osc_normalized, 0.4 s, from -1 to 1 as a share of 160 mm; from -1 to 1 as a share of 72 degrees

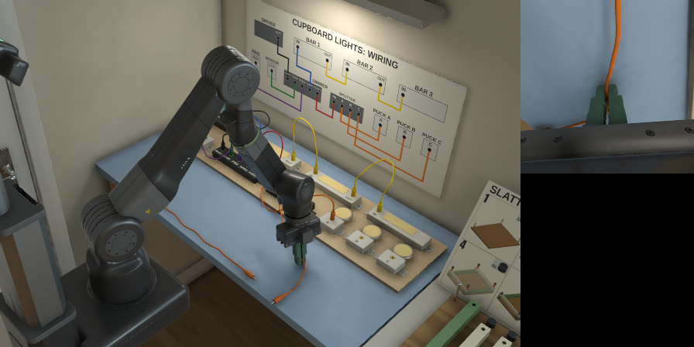R 472 -221 19, -4 -16 -99, 96 -27 0, 3. Camera -469 -955 1233, 57 54 -61, 69 -72 1

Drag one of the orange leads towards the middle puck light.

[0.132, -0.097, -0.005, 0.002, 0.001, -0.144, 1.00]
